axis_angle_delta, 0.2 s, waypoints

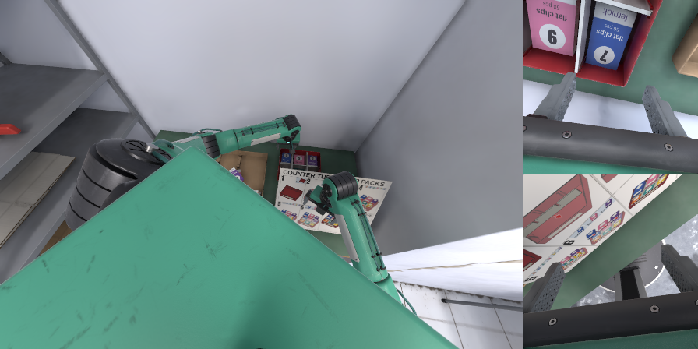R 424 24 1010, 0 0 -100, 0 -100 0, 110. L 665 342 925, 20 13 -97, -58 81 -1, 76. Base. Camera 109 45 1657, 40 33 -85, 64 -77 0

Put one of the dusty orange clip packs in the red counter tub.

right position: 0.0 0.0 0.0; rotation: 0.33 -0.94 0.01 0.1
left position: -3.3 2.4 2.0; rotation: -0.08 0.10 0.99 16.1
base: 0.0 0.0 0.0
